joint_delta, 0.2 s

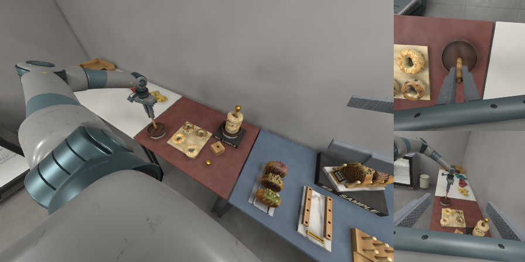R joints 53 41 -18 136 -75 66 -8, 431 -60 624, 8 96 -28, 99 -5 12, 128. L joints 18 89 -43 90 -91 64 -161, 409 698 180, 0 0 -100, -32 95 0, 14. Torso joints 889. Base. Camera 113 51 809, 48 41 -77, 64 -77 0

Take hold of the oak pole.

L499501500501499498449486 B500500500
